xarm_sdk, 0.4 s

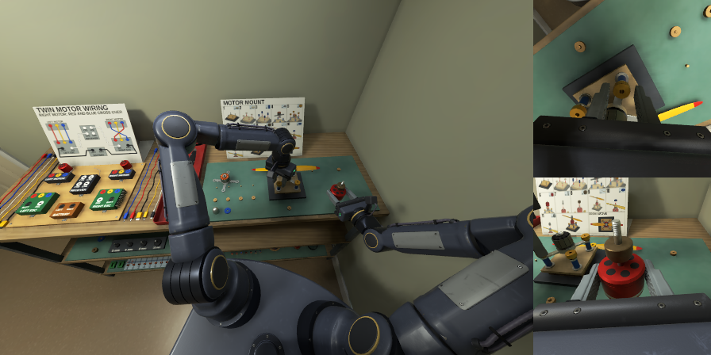R 504 -99 133, 78 57 -26, 59 -81 0, 57. L 490 133 106, 0 0 -100, 20 98 0, 34. Base. Head 20 52. Camera 45 26 715, 58 21 -79, 35 -94 0
right.set_servo_cartesian([504.3, -99.4, 132.6, -179.8, -74.9, 35.9])
right.set_gripper_position(443)
left.set_servo_cartesian([490.4, 133.1, 106.3, -179.9, -0.1, 168.3])
left.set_gripper_position(260)
base.move(0.0, 0.0, 0.0)
head.move(20.2, 51.7)

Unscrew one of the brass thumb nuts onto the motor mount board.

right.set_servo_cartesian([504.2, -99.8, 132.8, -179.9, -75.0, 35.9])
right.set_gripper_position(366)
left.set_servo_cartesian([489.4, 132.4, 99.2, -179.8, 0.0, 168.4])
left.set_gripper_position(0)
head.move(20.1, 51.6)
